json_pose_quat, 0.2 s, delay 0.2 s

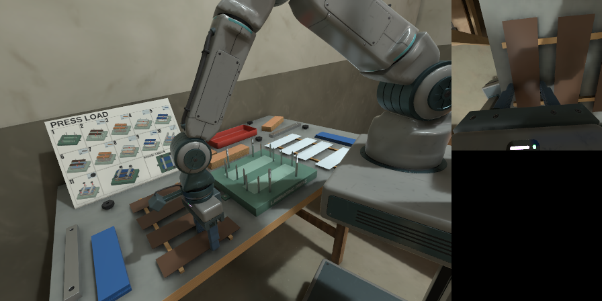R 364 393 17, -1 -1 -100, 97 -23 -1, 54. Base. Camera 61 612 404, 63 -65 -42, -75 -66 -10
{"arm": {"position": [0.364, 0.393, 0.017], "rotation": [0.001, -0.783, -0.622, 0.005], "gripper": 0.054}, "base": [0.000, 0.000, 0.000]}

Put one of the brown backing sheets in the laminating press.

{"arm": {"position": [0.364, 0.393, 0.028], "gripper": 0.048}}
